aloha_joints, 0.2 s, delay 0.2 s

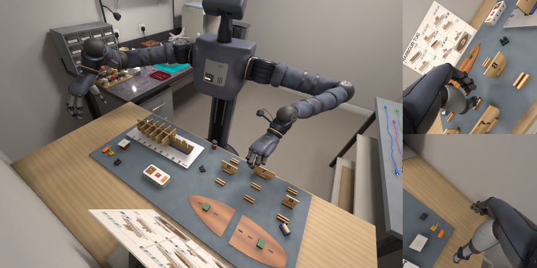R joints 77 51 -51 94 -119 88 -147, 617 -304 235, 0 0 -100, 100 0 0, 96, tips 15 -12 123, 21 106 124, 4 106 125, -13 107 122, -28 104 102. L joints 105 94 -113 132 63 -44 17, 442 335 101, 18 9 -98, -87 47 -12, 13, tips 15 -33 124, 24 -61 126, 6 -61 125, -10 -40 66, -21 -39 59. Torso joints 619. Base. Camera 963 327 671, -67 -30 -67, -45 89 6
[1.834, 1.640, -1.966, 2.301, 1.104, -0.773, 0.292, 0.13, 0.015, -0.033, 0.124, 0.024, -0.061, 0.126, 0.006, -0.061, 0.125, -0.010, -0.040, 0.066, -0.021, -0.039, 0.059, 1.341, 0.891, -0.890, 1.639, -2.077, 1.542, -2.571, 1.00, 0.015, -0.012, 0.123, 0.021, 0.106, 0.124, 0.004, 0.106, 0.125, -0.013, 0.107, 0.122, -0.028, 0.104, 0.102, 0.619, 0.000, 0.000, 0.000]

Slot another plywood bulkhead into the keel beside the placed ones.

[1.907, 1.805, -2.049, 2.333, 0.891, -0.902, 0.534, 0.13, 0.015, -0.033, 0.124, 0.024, -0.060, 0.126, 0.006, -0.060, 0.125, -0.010, -0.040, 0.066, -0.021, -0.040, 0.059, 1.341, 0.891, -0.891, 1.637, -2.077, 1.542, -2.572, 1.00, 0.015, -0.012, 0.123, 0.021, 0.106, 0.124, 0.004, 0.106, 0.125, -0.013, 0.107, 0.122, -0.028, 0.104, 0.102, 0.619, 0.000, 0.000, 0.000]
